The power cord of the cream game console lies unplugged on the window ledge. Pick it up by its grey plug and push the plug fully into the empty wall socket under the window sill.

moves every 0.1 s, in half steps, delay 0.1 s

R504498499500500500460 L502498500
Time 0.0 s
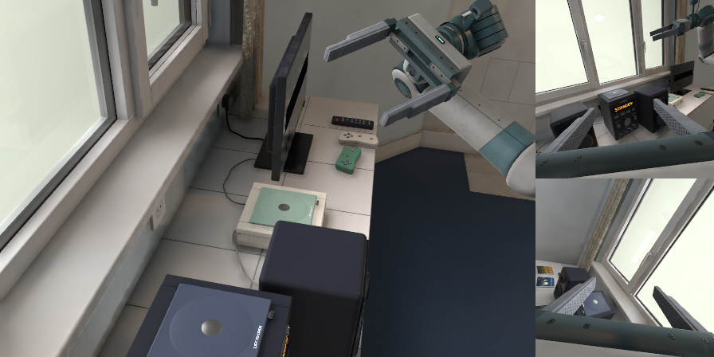C535 R534590436417515446445463575128e591630541 L579643329427513567568499574128e683694260

R498504500504498499460
R488514504508496497460
R467534511517492494472 L504498499
R444558520529488488500
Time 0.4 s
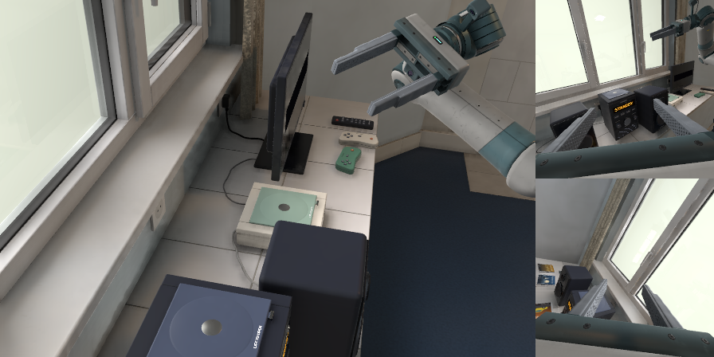C535 R533591437418517445443462573064e591631540 L579643329427513567568499574128e683694260

R421586529542482482500
R404608539552478479500
R400622548556474478500
R400628554556470478500
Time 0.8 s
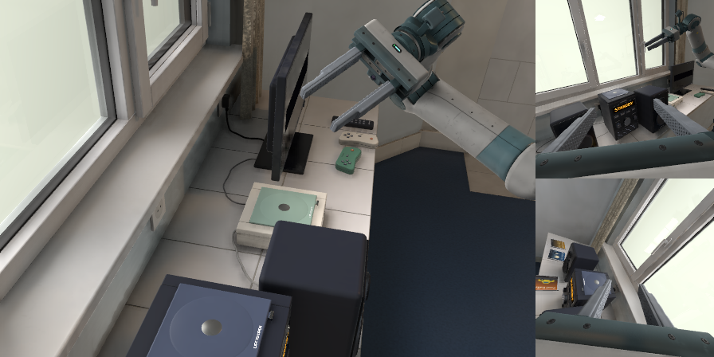C535 R520604441426537444433453557061e587636539 L579643329427513567568499574128e683694260

R405634559554466480500
R412636563550462483500
R422642567548460485500
R433646570544456486500
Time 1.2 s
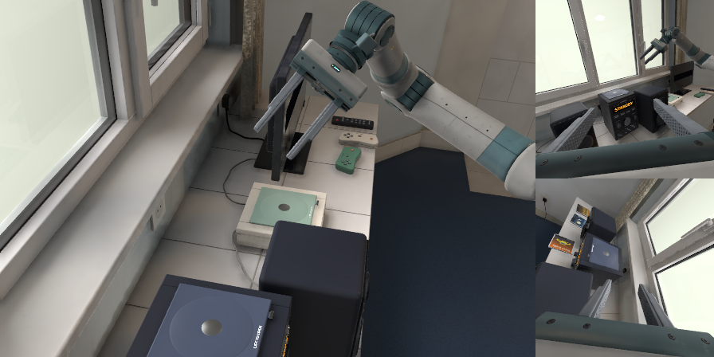C535 R504626450442560445419448528061e586639538 L579643329427513567568499574128e683694260

R445650572542454486500
R457654572541452486500
R474658572541450488500
R487662570539448489500e488484489
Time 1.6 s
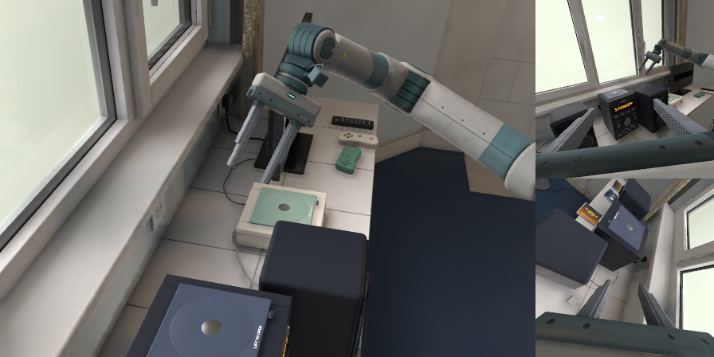C535 R494650461461576449413452494061e585637537 L579643329427513567568499574128e683694260

R505664566539448487500e484482486
R518666560538446485500e481478482
R536668554538446485500e481478482
R547666546538444485500e479482481
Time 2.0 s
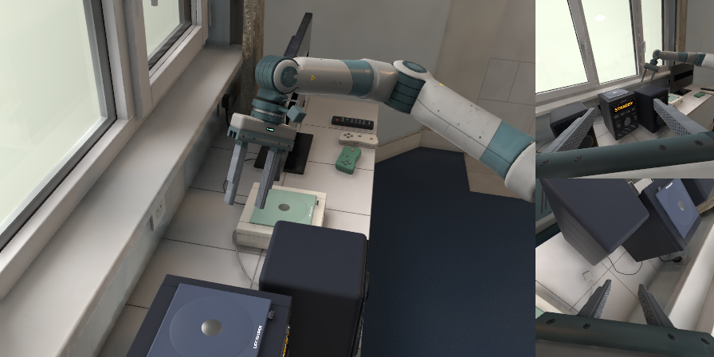C535 R494677471481589457416463460061e583636536 L579643329427513567568499574128e683694260

R558666536537442487500
R564664527537442489500
R561650518533444493500
R551628507528448498500
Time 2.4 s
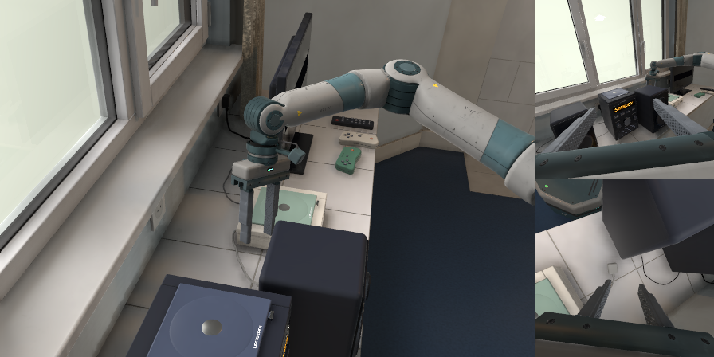C535 R502704477499596473432480430061e580634533 L579643329427513567568499574128e683694260

R538596499520456501500
R524566495512468502500
R513538494506480501500
hold
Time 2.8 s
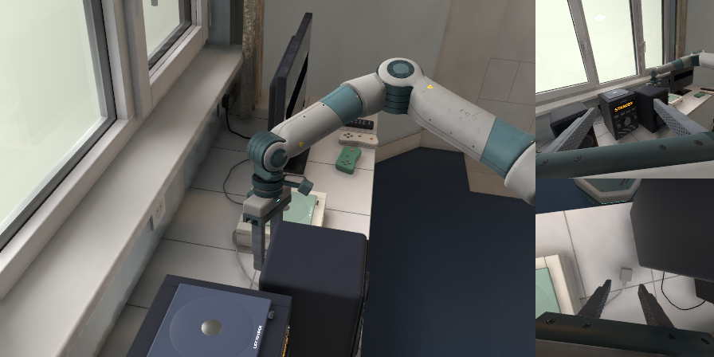C535 R507720477504599485450488414061e577633530 L579643329427513567568499574128e683694260

hold
hold
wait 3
R504494501
hold
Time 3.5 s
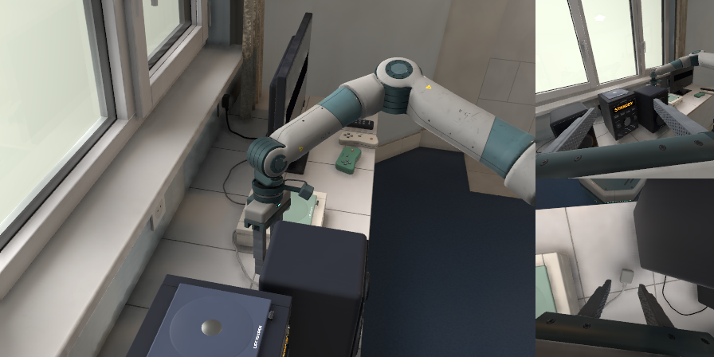C535 R508722477504599485453489412061e576632529 L579643329427513567568499574128e683694260

R506494501
hold
hold
R502496500
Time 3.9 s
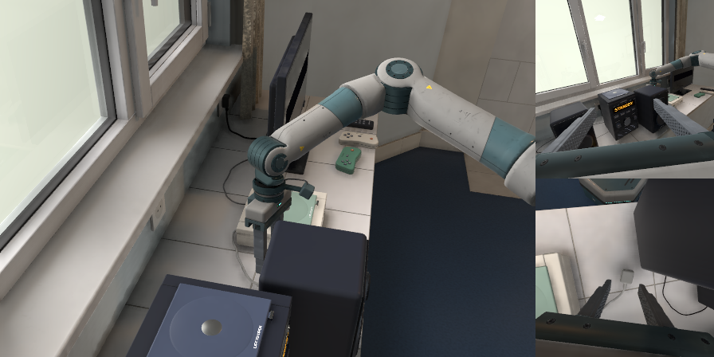C535 R508721477504599485453489412061e576632529 L579643329427513567568499574128e683694260

hold
R502498500
R503512495505502503500
R505528491507504505500
R506550485511506507500
R507566481511508507500
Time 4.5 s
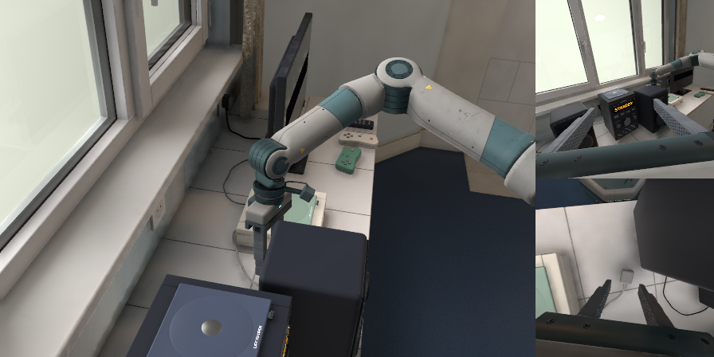C535 R508723477503599487452490413061e576632529 L579643329427513567568499574128e683694260

R508570483509506507500
R510564484
R509548491503502504500
R507532493
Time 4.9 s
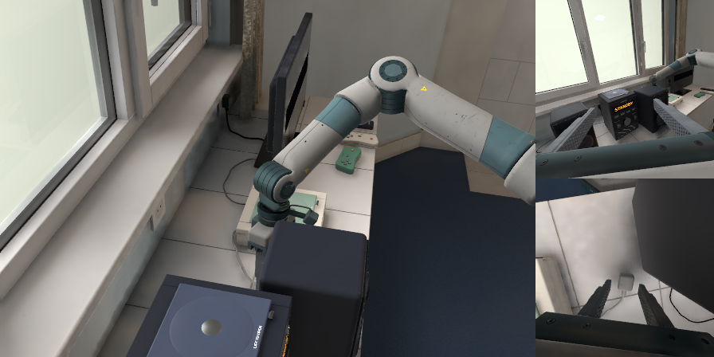C535 R509734474499600492450493414061e572630525 L579643329427513567568499574128e683694260

R505516495
hold
hold
hold
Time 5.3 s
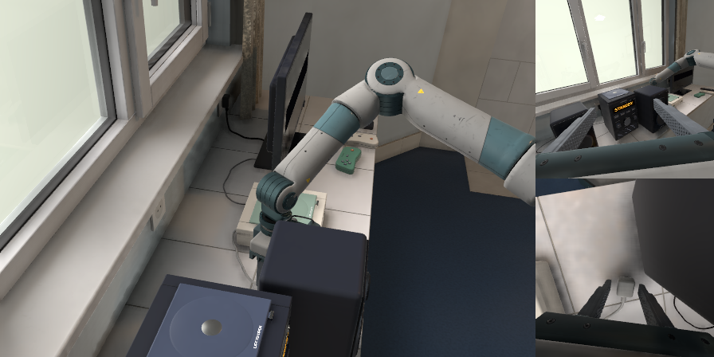C535 R510738473499600493449493414061e571630523 L579643329427513567568499574128e683694260

hold
R502498500500500500460
R502498500500500500460
R502496502500500500460
hold
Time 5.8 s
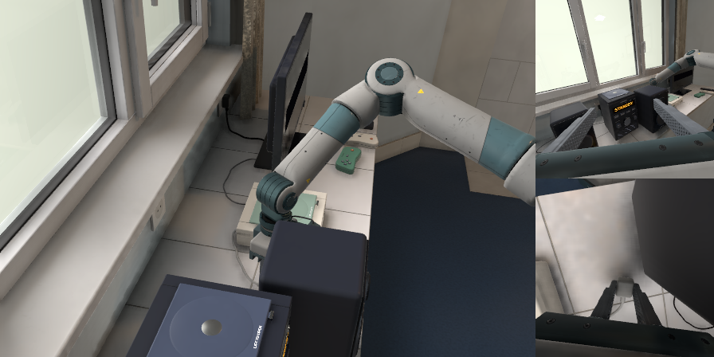C535 R510738473499600492449493414036e570630523 L579643329427513567568499574128e683694260

hold
hold
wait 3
R502494500496504501500
R500488498492512499500
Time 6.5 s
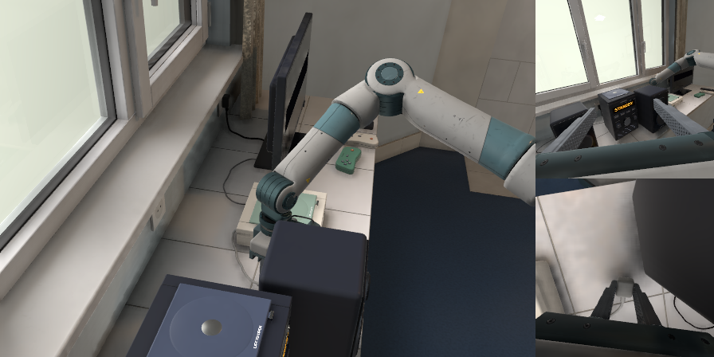C535 R510738473499600492449493414036e571630523 L579643329427513567568499574128e683694260

R496478499483524496500
R488470500473536494500
R474462504462548491500
R457456508456556492500
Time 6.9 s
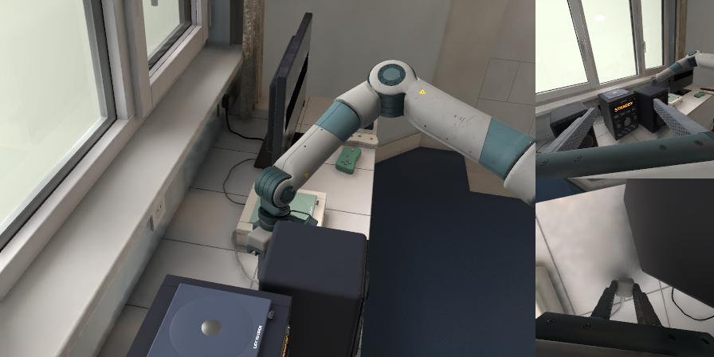C535 R509736473499599485441488420036e573633527 L579643329427513567568499574128e683694260

R439454512453562492500
R428454518451564495500
R418460523451566499500
R411466530452566503500
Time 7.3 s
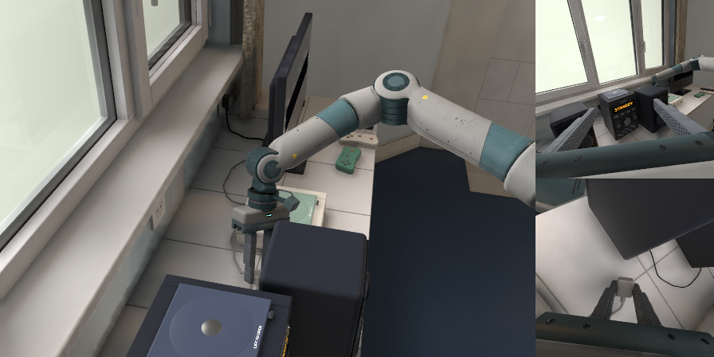C535 R500729474496592461418475448036e578642532 L579643329427513567568499574128e683694260

R406472537454568506500
R403476542457568508500
R403480546459570512500
R406484549459570514500
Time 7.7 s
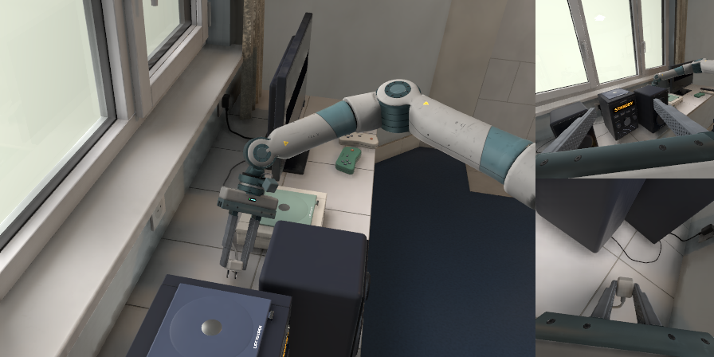C535 R485725478477579443407465488036e581648535 L579643329427513567568499574128e683694260

R411486555462570515500
R415488558462572515500e527544517
R424488561462572517500e531546518
R432488564462572517500e535546517
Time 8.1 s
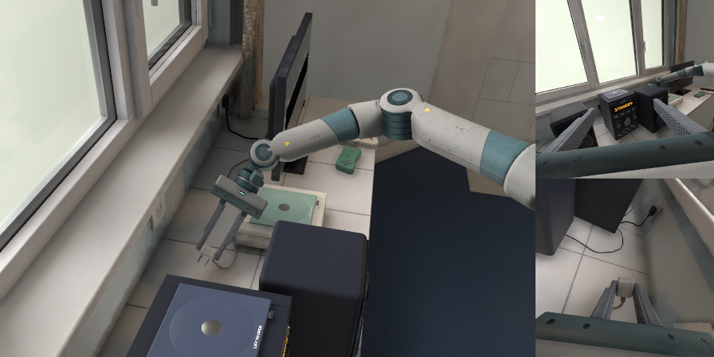C535 R470723486450564441413462532036e585655538 L579643329427513567568499574128e683694260

R442488564464572519500
R450486565464572519500
R462484564464572519500
R470484563463572521500
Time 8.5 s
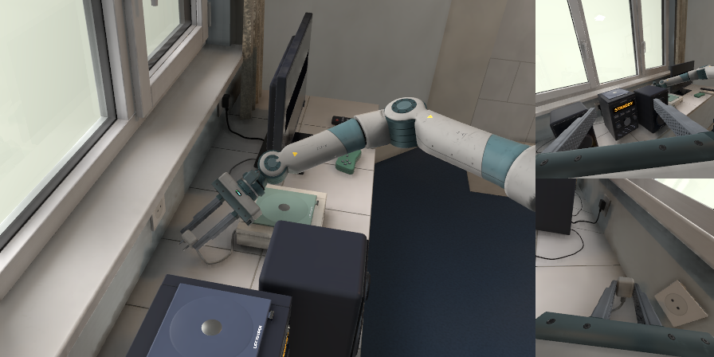C535 R459721496425547454437466569036e590662541 L579643329427513567568499574128e684694260

R480482561463570523500
R486484560465570523500
R493486553467566523500e495524493
R497490549469564520500
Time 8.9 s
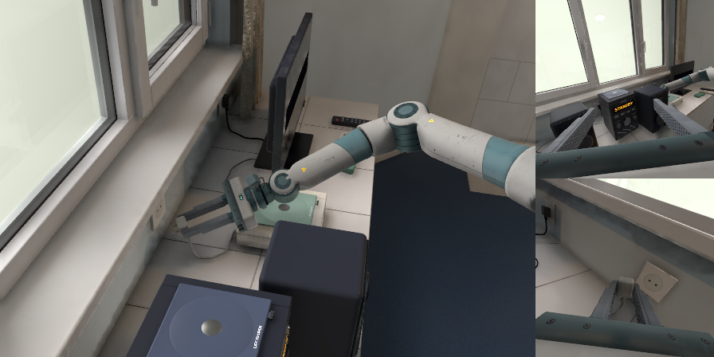C535 R454719506407531479472478593036e592665542 L579643329427513567568499574128e684694260

R498490541472558520500
R496490531476550517500
R499492520482540515500
R499496510486528512500
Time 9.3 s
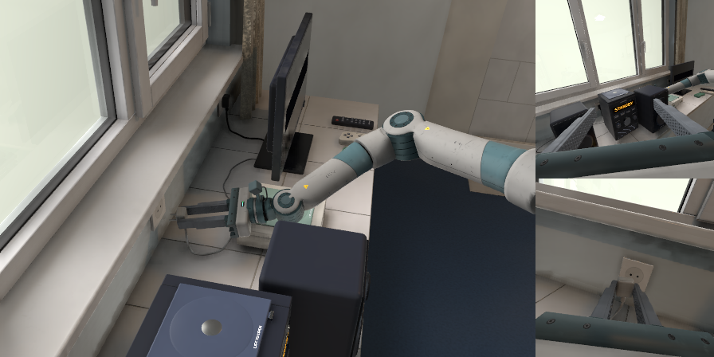C535 R453718513402519507506493600036e590671539 L579643329427513567568499574128e683694260

R501496504491518507500
hold
hold
hold
